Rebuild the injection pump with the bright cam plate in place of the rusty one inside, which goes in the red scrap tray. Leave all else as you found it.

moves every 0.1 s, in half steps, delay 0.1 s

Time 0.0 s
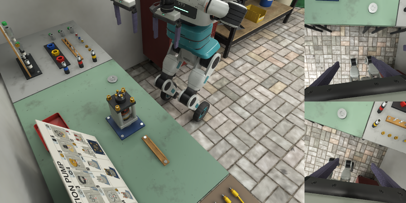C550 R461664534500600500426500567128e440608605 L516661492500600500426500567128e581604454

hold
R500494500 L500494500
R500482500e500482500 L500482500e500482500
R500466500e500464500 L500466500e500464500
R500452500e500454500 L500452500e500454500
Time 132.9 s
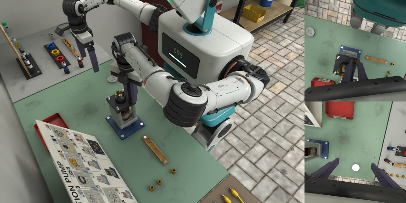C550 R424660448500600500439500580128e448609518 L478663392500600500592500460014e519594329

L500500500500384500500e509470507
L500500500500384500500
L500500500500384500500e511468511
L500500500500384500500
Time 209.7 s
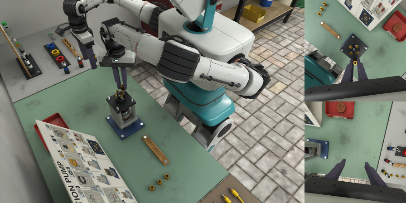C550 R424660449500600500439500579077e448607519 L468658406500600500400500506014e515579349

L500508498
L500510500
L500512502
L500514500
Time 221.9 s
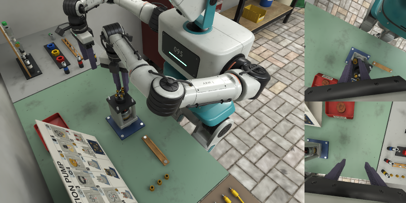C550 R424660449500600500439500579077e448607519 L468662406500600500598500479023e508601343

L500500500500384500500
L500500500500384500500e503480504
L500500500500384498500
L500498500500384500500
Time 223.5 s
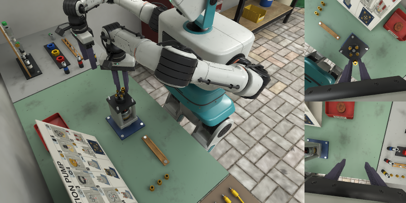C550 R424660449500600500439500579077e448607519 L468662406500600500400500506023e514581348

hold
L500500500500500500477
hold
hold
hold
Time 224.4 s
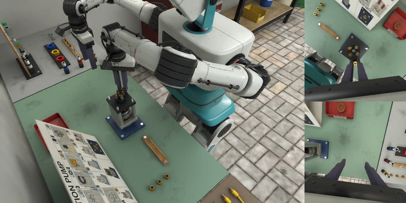C550 R424660449500600500439500579077e448607519 L468662406500600500402500518014e514583347

L502500500500614500500
L502500500500616500500e491526491
L502500498500616500500
L504500499500616500500
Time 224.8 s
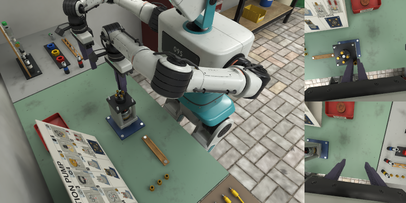C550 R424661449500600500439500579077e448607519 L467662406500600500448500585014e512588345

L504500497500616500500e495522493
L504500497498616500500
L505500495498616500500
L505500495498616500500e495520495
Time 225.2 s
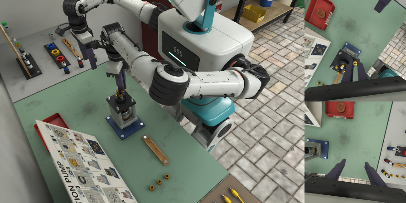C550 R424661449500600500439500579077e448608519 L467662406499600501532500595014e510594344

L503500494498616500500
L503500492498616500500
L503500492498616500500e496514499
L501500492498616500500e498510498
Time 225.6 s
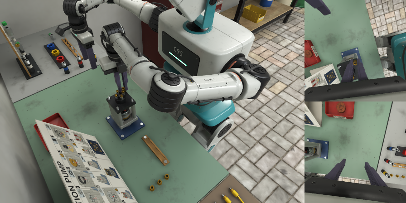C550 R424660449500600500439500579077e448607519 L468662407500600501593500536014e509599343

L501500492498616502500e496512499
L499500492498616502500e499514496
L499500492498616502500e498512498
L497500492498616502500e498510500
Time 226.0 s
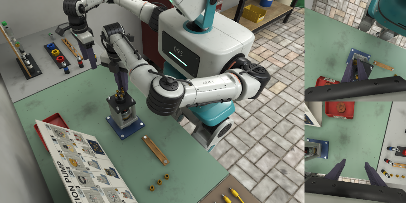C550 R424660449500600500439500579077e448607519 L468662407500600501588500452014e508602343

L497500492498616502500
L495500493498614502500
L495500493500614502500
L495500495500616502500e501508496
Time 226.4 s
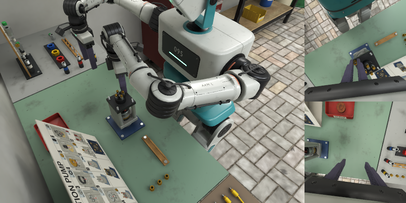C550 R424660449500600500439500579077e448607519 L468662406501600500520500402014e507605343

L495500495500614502500
L494500497500576502500
L494500497500530502500
hold
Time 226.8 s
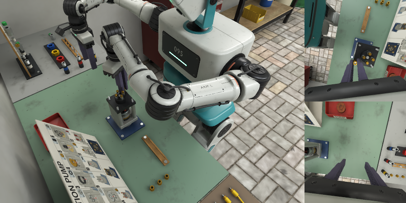C550 R424660449500600500439500579077e448607519 L468662406501600500447500415014e507607343

hold
L500500500500500500500
hold
hold
hold
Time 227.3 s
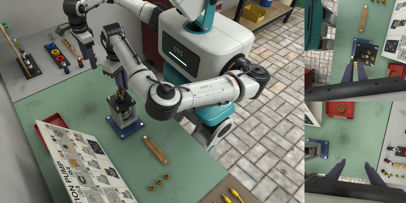C550 R424660449500600500439500579077e448607519 L468662406501600500444500417014e507607343

L498500500500500500510
L498500500500500500509
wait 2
L500500500
L500500500500468502500
L498500500500420502500
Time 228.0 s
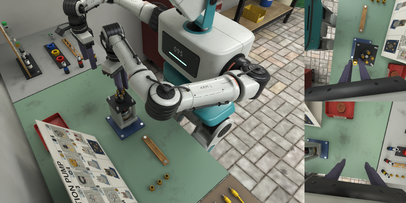C550 R424660449500600500439500579077e448607519 L468662406501600500444500417023e507607343

L498500500500392502500
L498500500500386500500e502486500
L500500500500384500500
L500500498500384500500
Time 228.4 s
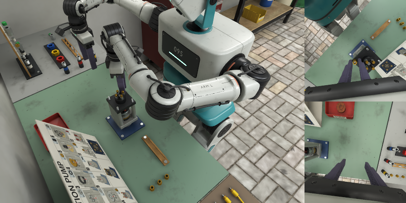C550 R424660449500600500439500579077e448607519 L468662406500600500511500401023e507606343

L500500500500384500500e504486499
L500500500500384500500
L500498500500384500500
L500500500500384500500e504484499
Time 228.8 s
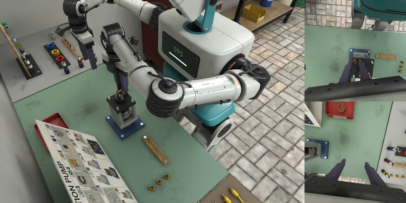C550 R424661449500600500439500579077e448608519 L468662406500600500583500445023e508603343

L500500500500382500500
L500500500500384500500
L500500500500384500500e504482503
L500500498500384500500
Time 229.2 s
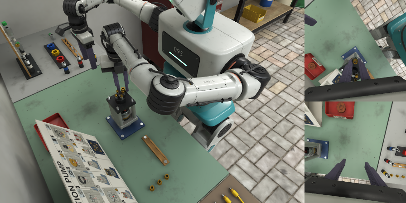C550 R424660449500600500439500579077e448607519 L468662406500600500596500529023e508600343

L500500500500384500500
L500500500500384500500e506480503
L500498500500384500500
L500500500502384500500e508476501
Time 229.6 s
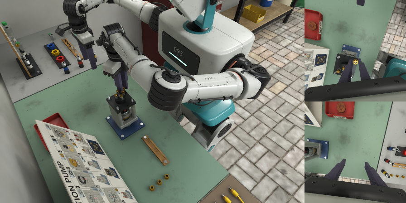C550 R424661449500600500439500579077e448607519 L468662406500600500540501592023e509596343

L500500500502384500500
L500500500500384500500
L500500500500384500500e507474509
L500500500500384500500
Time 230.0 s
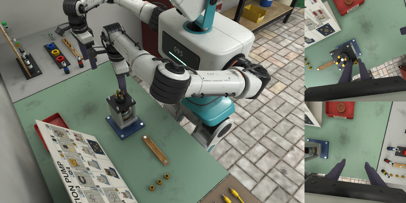C550 R424660449500600500439500579077e448607519 L468662406500600500455500589023e511591344

L500500500502384500500
L500500500502384500500e509472509
L500500500500414500500
L500500502500460500500
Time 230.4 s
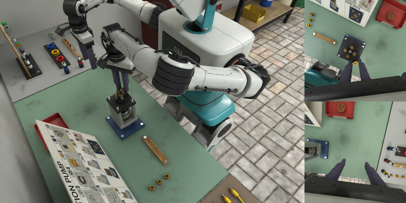C550 R424660449500600500439500579077e448607519 L468662406500600500403500523023e513585346

L500500500
hold
L500500500500502500477
hold
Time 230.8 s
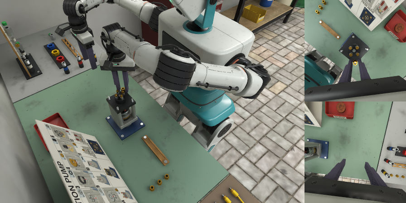C550 R424660449500600500439500579077e448607519 L468662406500600500400500505023e513584347

hold
hold
hold
L500500500500530500500
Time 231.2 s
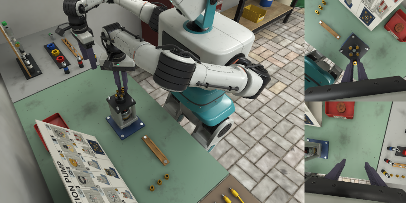C550 R424660449500600500439500579077e448607519 L468662406500600500400500506014e513584347

L500500500500578500500
L500500500500606500500e493524491
L500500500500614500500
L502500500500616500500
